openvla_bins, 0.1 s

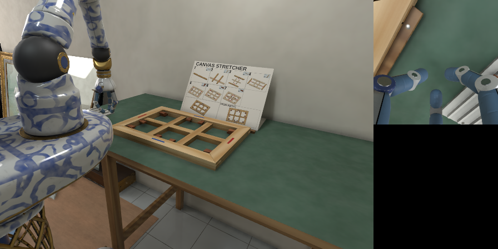R -362 -70 1024, -2 93 38, -90 -18 40, 28, tips 0 -21 147, 20 11 147, -20 12 146. Base. Camera 404, 3 -92 -38

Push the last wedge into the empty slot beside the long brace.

113 125 134 128 163 143 51 128 128 128 128 128 128 128 128 128 128 128 128
